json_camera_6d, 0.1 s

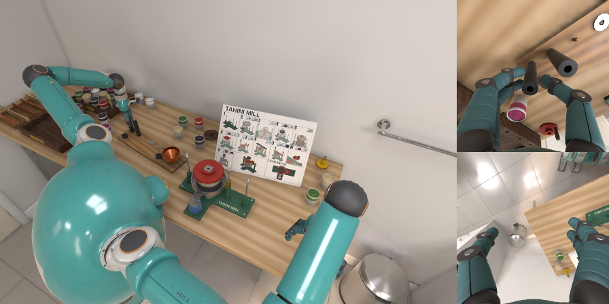R 210 252 629, -2 70 71, -66 -55 51, 115, tips 0 -67 146, 12 65 147, -12 66 147. L -520 -160 1318, -3 70 72, 33 68 -65, 25, tips 0 22 145, 12 -20 147, -12 -21 146. Base. Camera 926, 3 -70 -71
{"right": {"position": [0.210, 0.252, 0.629], "rotation": [-0.749, 0.461, -0.475, -0.662, -0.545, 0.514], "gripper": 0.115, "thumb": [0.000, -0.067, 0.146], "index": [0.012, 0.065, 0.147], "middle": [-0.012, 0.066, 0.147]}, "left": {"position": [-0.520, -0.160, 1.318], "rotation": [0.944, -0.219, 0.248, 0.329, 0.682, -0.653], "gripper": 0.025, "thumb": [0.000, 0.022, 0.145], "index": [0.012, -0.020, 0.147], "middle": [-0.012, -0.021, 0.146]}, "base": [0.000, 0.000, 0.000]}

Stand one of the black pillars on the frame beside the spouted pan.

{"right": {"position": [0.210, 0.252, 0.629], "rotation": [-0.749, 0.461, -0.475, -0.662, -0.546, 0.514], "gripper": 0.115, "thumb": [0.000, -0.067, 0.146], "index": [0.012, 0.065, 0.147], "middle": [-0.012, 0.066, 0.147]}, "left": {"position": [-0.520, -0.160, 1.318], "rotation": [0.944, -0.219, 0.248, 0.329, 0.682, -0.653], "gripper": 0.018, "thumb": [0.000, 0.018, 0.145], "index": [0.012, -0.015, 0.147], "middle": [-0.012, -0.017, 0.146]}, "base": [0.000, 0.000, 0.000]}
